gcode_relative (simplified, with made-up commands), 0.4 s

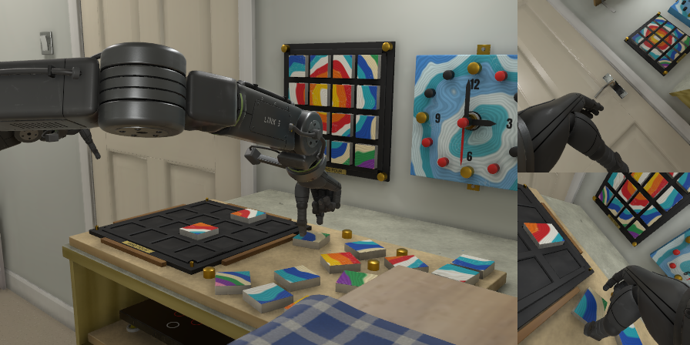R 640 -284 54, 0 0 -100, 88 47 0, 39, tips 13 4 105, 12 74 106, 5 36 62, -8 34 56, -18 33 50. L 500 379 130, 71 0 -71, -71 0 -71, 81, tips 13 10 103, 18 -89 104, 3 -90 105, -11 -90 102, -24 -88 86. Base. Camera 68 -1014 344, 52 83 -21, 84 -54 -1

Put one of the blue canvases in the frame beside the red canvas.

T1 G91 G1 X0.2 Y0.6 Z-8.7 A0.0 B0.0 C0.0 S38.7
